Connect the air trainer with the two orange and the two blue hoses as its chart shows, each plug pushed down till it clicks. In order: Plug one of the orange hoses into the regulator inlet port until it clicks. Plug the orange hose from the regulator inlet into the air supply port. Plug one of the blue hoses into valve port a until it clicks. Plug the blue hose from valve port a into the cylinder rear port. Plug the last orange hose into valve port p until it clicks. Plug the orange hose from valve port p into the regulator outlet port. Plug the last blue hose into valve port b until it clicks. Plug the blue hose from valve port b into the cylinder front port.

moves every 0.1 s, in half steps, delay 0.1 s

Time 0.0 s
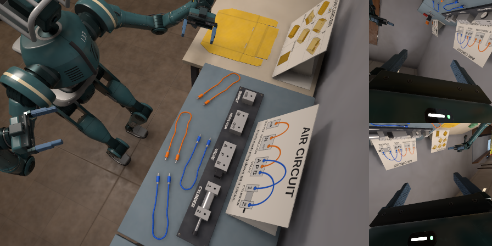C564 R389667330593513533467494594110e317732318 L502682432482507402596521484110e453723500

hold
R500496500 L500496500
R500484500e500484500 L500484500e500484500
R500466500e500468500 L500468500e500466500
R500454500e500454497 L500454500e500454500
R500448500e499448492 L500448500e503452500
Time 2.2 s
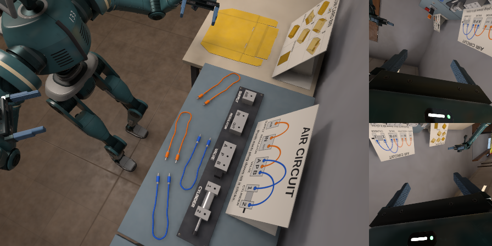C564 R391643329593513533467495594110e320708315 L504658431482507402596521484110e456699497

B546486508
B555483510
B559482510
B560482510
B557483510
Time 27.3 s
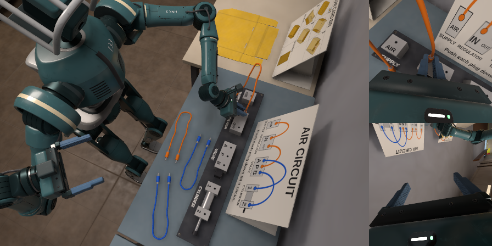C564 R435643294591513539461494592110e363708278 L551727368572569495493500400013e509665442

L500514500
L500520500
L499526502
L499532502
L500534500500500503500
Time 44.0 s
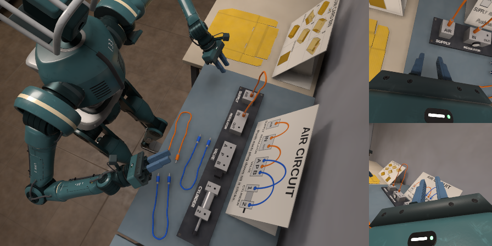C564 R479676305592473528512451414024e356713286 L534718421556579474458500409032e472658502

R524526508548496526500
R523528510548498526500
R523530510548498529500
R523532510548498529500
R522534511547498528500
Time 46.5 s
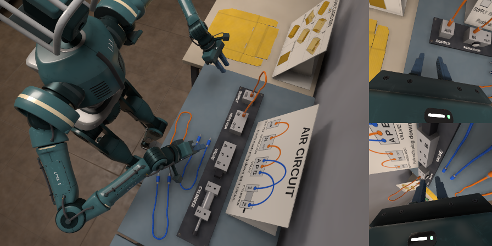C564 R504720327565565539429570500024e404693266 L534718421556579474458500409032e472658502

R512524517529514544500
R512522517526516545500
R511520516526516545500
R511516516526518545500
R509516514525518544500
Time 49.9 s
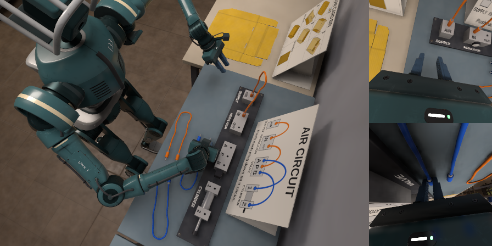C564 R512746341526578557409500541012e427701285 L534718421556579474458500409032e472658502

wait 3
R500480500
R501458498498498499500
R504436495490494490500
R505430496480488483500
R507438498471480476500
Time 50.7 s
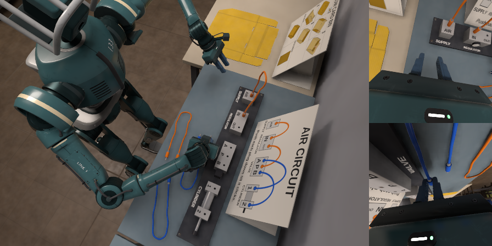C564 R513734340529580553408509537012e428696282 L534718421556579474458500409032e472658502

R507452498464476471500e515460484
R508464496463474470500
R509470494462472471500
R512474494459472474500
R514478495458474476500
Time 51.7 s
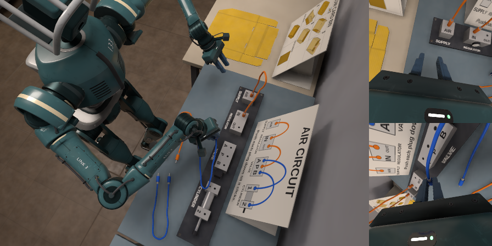C564 R519720337552585509423552463012e437681280 L534718421556579474458500409032e472658502

R517496490454474485500e521470508
R517498490452474487500
R519500492451474488500
R519502492452476491500
R520504490452476491500
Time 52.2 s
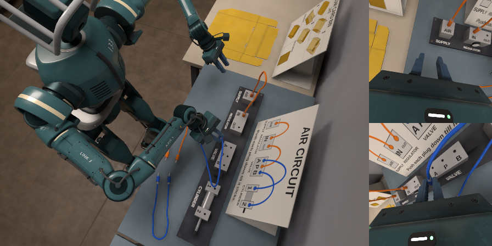C564 R524719335562577486441535427012e443674284 L534718421556579474458500409032e472659502

R519506492450476493500
R520508490449478494500e524478525
R523510490455482496500
R527510488467488498500
R528516486483494500500
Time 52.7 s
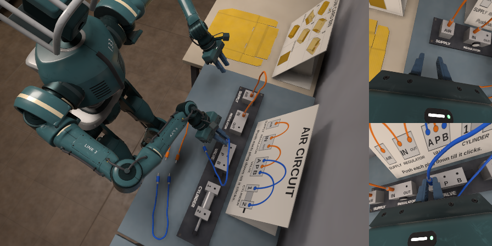C564 R530722332569565469457503410012e448670290 L534718421556579474458500409032e472658502

R528516486
R518510493
hold
R500500500
hold
hold
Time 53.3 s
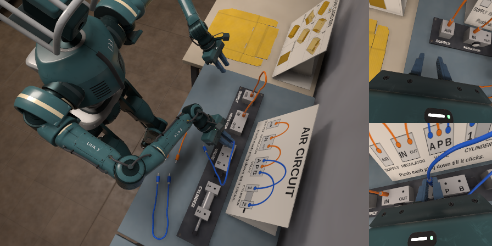C564 R534724330570564468458501409012e449671292 L534718421556579474458500409032e472658502

hold
hold
R501506498
R503512500
R503514500
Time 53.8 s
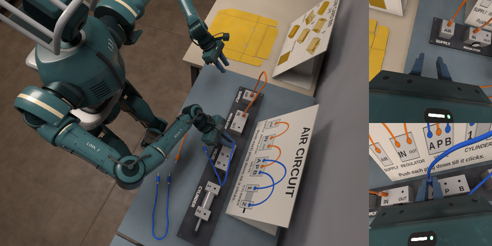C564 R534725330570564468458501409012e449672292 L534718421556579474458500409032e472658502

R502510501498498499500
R500506500
hold
hold
hold
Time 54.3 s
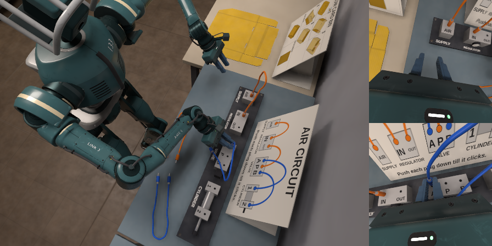C564 R534727330570564468458500409012e449673292 L534718421556579474458500409032e472658502

hold
hold
R500502500
R500506500
R500512500
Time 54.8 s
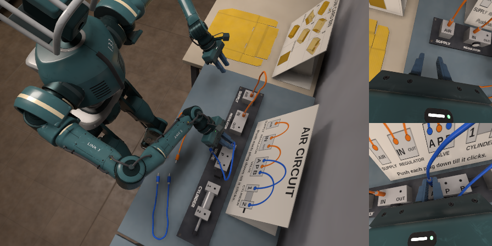C564 R534727330570564468458500409012e449673292 L534718421556579474458500409032e472658502

R500514500
R500516500
R500522500
R501528498
R500528497
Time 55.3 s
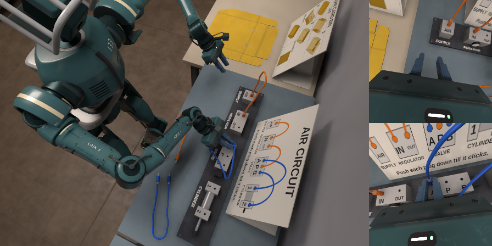C564 R534729330571563468459500409012e448675293 L534718421556579474458500409032e472658502

R498526499 L500500500
R498532499
R498536499501502506500
R498540499501502506500
R497542498
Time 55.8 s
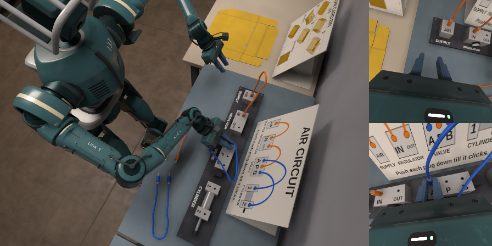C564 R534730330572560466457500410012e449677294 L533718422556579474458500409032e472658502

hold
hold
R500530497502500507500
hold
hold
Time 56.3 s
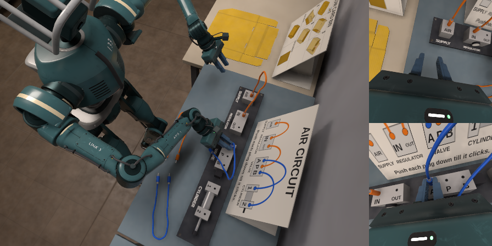C564 R534731330572560466458500409012e448677294 L534718422556579474458500409032e472658502

R500528497
R500518497
R501506496
R501500496
hold
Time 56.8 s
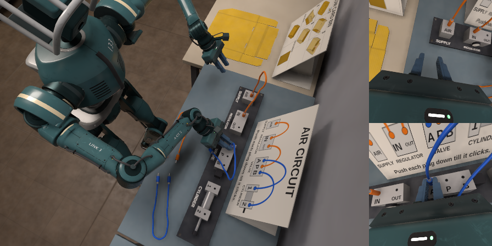C564 R534731330571563467458500409012e448677294 L534718421556579474458500409032e472658502

hold
R501500496500500500520
hold
hold
hold
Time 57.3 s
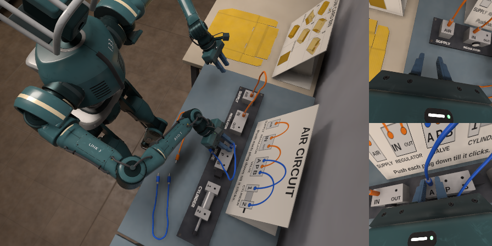C564 R534731330571563468458500409032e448677293 L534718421556579474458500409032e472658502

hold
hold
R496496502
R483486510
R465472516
R445458524500500503500
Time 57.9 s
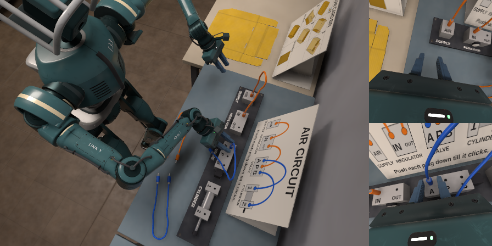C564 R532729331571563468458500409032e448676292 L534718421556579474458500409032e472658502

R429448532504500508500e496472482
R413446540507500518500e498468483
R401450546509500524500e500474490
R394458548511500528500e501484496
R399466544513500530500e503488502
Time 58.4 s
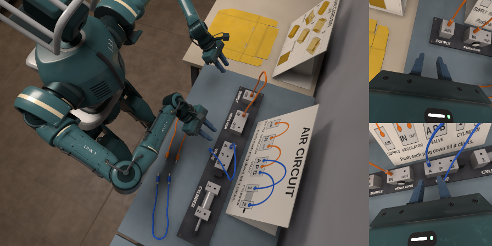C564 R513717340564572471458500409032e447670288 L534718421556579474458500409032e472658502

R414476538513500530500e503492502
R437484528511500526500
R466494515507500518500
R489500504
hold
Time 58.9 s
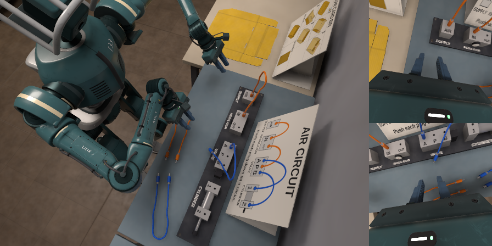C564 R493712349546587479459500409032e447669288 L534718421556579474458500409032e472658502

hold
hold
R512504487507506498500
R526508472516512495500
R537512460525518496500
R542514454533524500500
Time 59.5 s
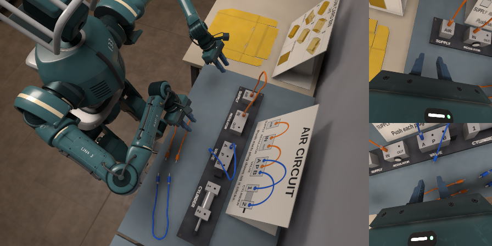C564 R496713346546587482455505411032e445670285 L534718421556579474458500409032e472658502

R544516451538528506500
R543518452538530513500
R540520457534528521500
R534522465531526528500
R526522475526522529500e510502510
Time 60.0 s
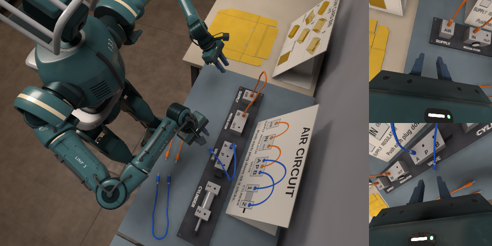C564 R508718332533594502431526433032e437677279 L534718421556579474458500409032e472658502

R516520485519518524500
R513522490511512518500
R509526494506506512500
R505518496504504505500
hold
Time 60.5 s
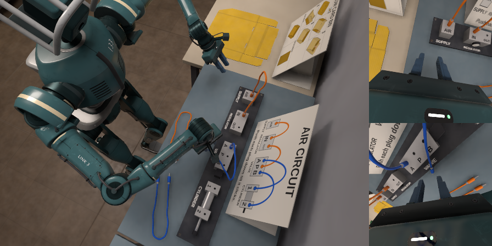C564 R512724329516598512419520445032e440678282 L534718421556579474458500409032e472658502

R500500500
hold
hold
R502516501
R503532502500502500500
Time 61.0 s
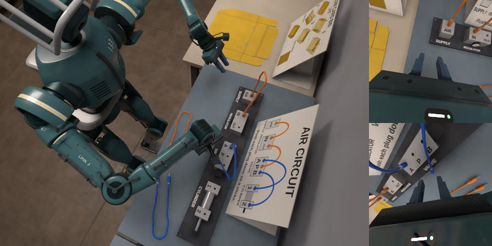C564 R512724329517598512418521446032e440678282 L534718421556579474458500409032e472658502

R504544505
R506548505500502500500
R506550505500502500500
R505546504
R504540505500502500500
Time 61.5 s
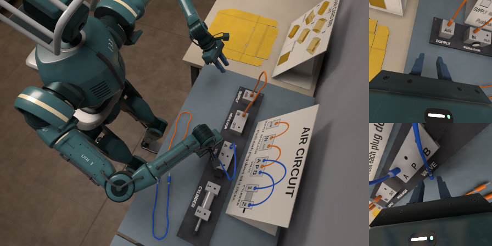C564 R513738330516598512417520447032e440685286 L534718421556579474458500409032e472658502

R503530502
R502522501
R502514501
hold
hold
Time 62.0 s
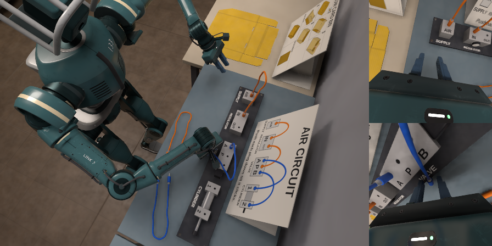C564 R514743331516598512417520448032e440687287 L534718421556579474458500409032e472658502

R500500500
hold
hold
R500500500500500500468
hold
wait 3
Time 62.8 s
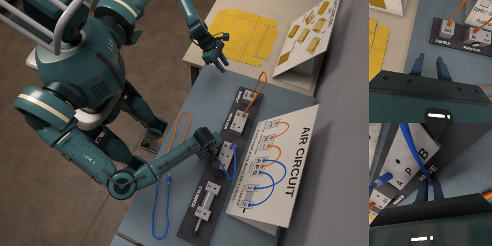C564 R514743331516598512417520448013e440687287 L534718421556579474458500409032e472658502

hold
hold
hold
R500480497
R496458492498498499500
R490436480493494492500e493464470
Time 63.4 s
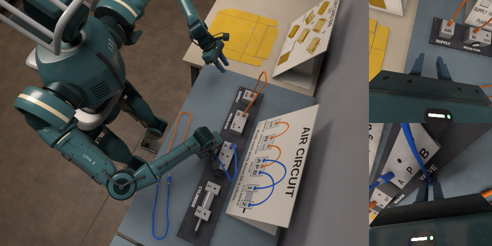C564 R514739330517598512417520447013e439685286 L534718421556579474458500409032e472658502

R486426465485490484500
R482428447476484475500
R480440433470480470500
R480456423465478466500
R483468420462476467500
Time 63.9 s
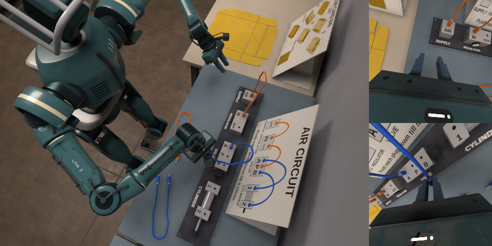C564 R509722315539592494432524431013e429676272 L534718421556579474458500409032e472658502

R489480422463478470500
R496488425460478473500
R504500431458480473500e456492475
R513508440456482475500
R522512451463484480500
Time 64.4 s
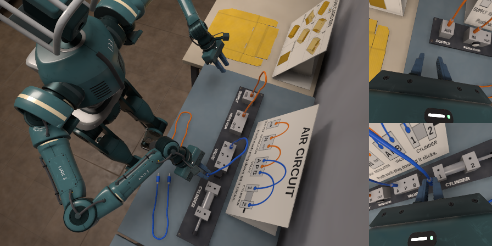C564 R508720298561575475451511414013e418674264 L534718421556579474458500409032e472658502

R527516460471488486500
R529516472483494492500
R526516482
R517510490
R507504498501500498500
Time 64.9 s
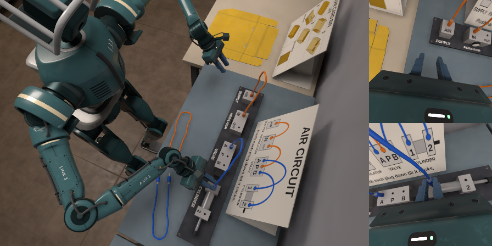C564 R515723289569564467458499409013e416677264 L534718421556579474458500409032e472658502

hold
hold
hold
hold
R499506502
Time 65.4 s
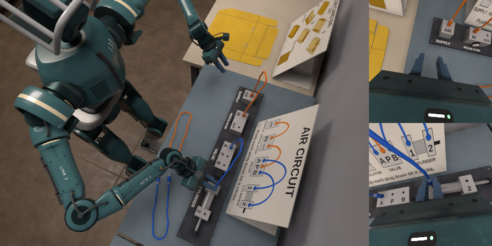C564 R515724289570564467458500409013e416677264 L534718421556579474458500409032e472658502

R497514500500500497500
R497516500
R499512502500500497500
R500506500500500497500
hold
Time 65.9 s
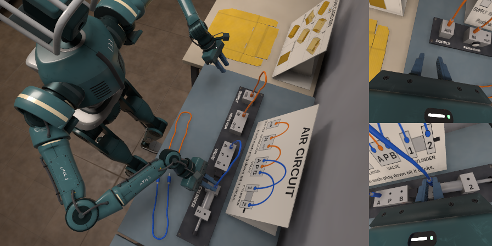C564 R515727290571562467458500409013e416679265 L534718421556579474458500409032e472658502

hold
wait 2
R500502500
R500508500
R500512500
R500514500
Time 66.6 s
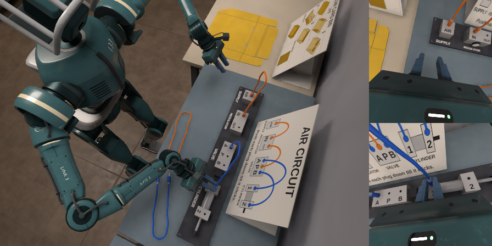C564 R515728289571562467458500409013e416680265 L534718421556579474458500409032e472658502

R500514500
R500518500
R500520500
R500524500
R500524500
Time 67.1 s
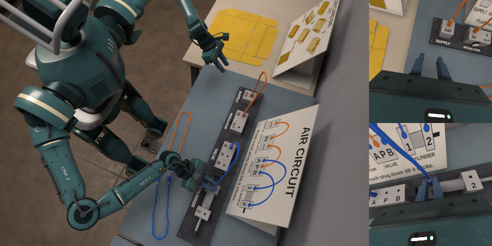C564 R515730290572561467458500409013e415681265 L534718421556579474458500409032e472658502

R500528500
R498534499
R498538499502500504500
R497532500
hold
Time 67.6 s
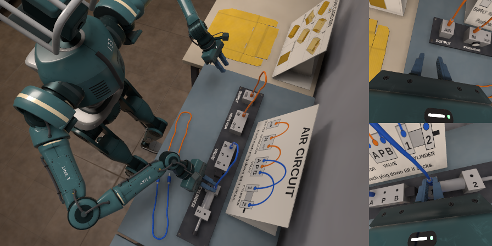C564 R515731290573559466458500409013e415683266 L534718422556579474458500409032e472658502

hold
R498524499
R498510499
R498504499
R500502500
hold
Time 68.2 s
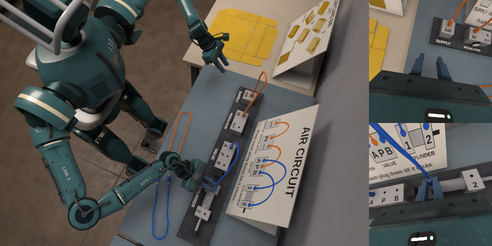C564 R515731290572561467458500409013e415682266 L534718421556579474458500409032e472658502

hold
hold
R498502499502500501519
hold
R500500500500500500500
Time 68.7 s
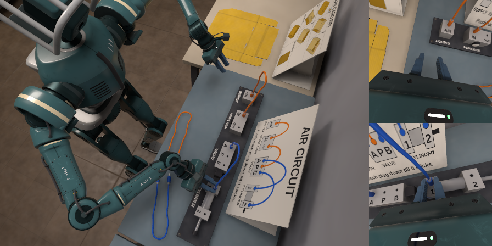C564 R515732289572562467458500409027e415682266 L534718421556579474458500409032e472658502

hold
hold
R489490504
R472476511
R455464524495498506500
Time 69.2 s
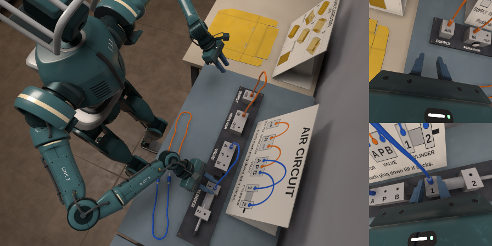C564 R512729291572561467458500409032e414682265 L534718421556579474458500409032e472658502

R446460535486492515500
R451466538479486524500
R462476534473482532500e532466504
R470484533470478537500e544464511
R475486534471478538500e548468516
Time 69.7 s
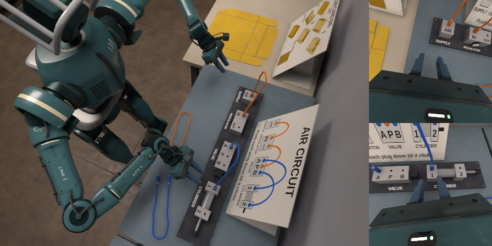C564 R501722299563569464470478407032e415676264 L534718421556579474458500409032e472658502

R474488535473478540500e549474522
R472490537473476540500e549474524
R474494538476474539500e548474526
R477494538477474540500
R477496538477474540500
